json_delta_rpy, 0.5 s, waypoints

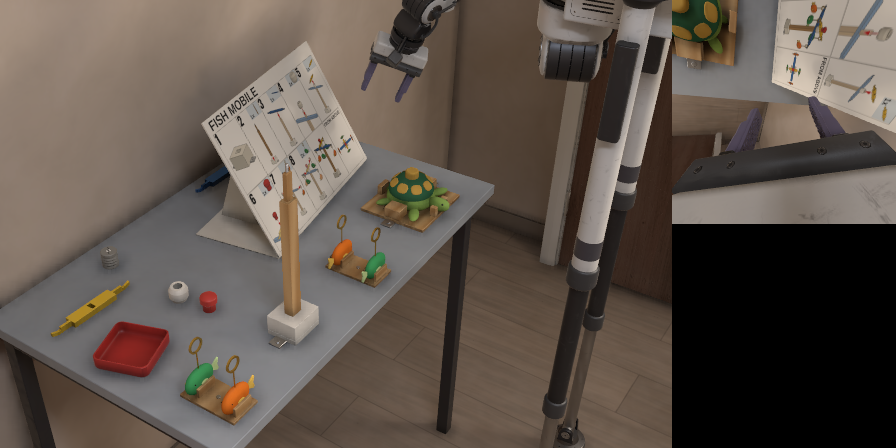R 625 -9 198, 37 -1 -93, 85 40 34, 66. Base. Camera -111 1557 1040, 39 -72 -57, -88 -47 0

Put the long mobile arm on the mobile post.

{"arm": {"position": {"x": 96.8, "y": -72.0, "z": -29.3}, "rotation": {"roll": 21.2, "pitch": 11.6, "yaw": -4.2}}, "base": {"forward": -0.1, "left": 0.1, "turn_left": 0.0}}
